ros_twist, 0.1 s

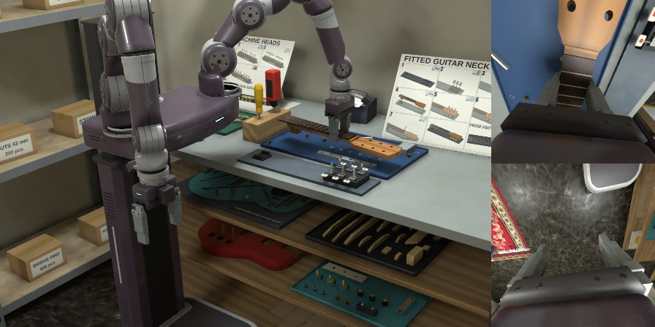R 301 -337 87, 0 0 -100, 0 100 0, 94. L 334 434 76, -2 1 -100, -9 -100 -1, 48. Base. Camera 1250 -1195 767, -58 72 -39, 79 61 -5

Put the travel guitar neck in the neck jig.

right_twist: {linear: {x: -0.003, y: -0.005, z: -0.001}, angular: {x: 0.00, y: 0.00, z: 0.00}}
right_gripper: {position: 0.094}
left_twist: {linear: {x: 0.126, y: -0.117, z: 0.128}, angular: {x: 0.03, y: -0.09, z: 0.08}}
left_gripper: {position: 0.032}
cmd_vel: {linear: {x: 0.000, y: 0.000}, angular: {z: 0.00}}
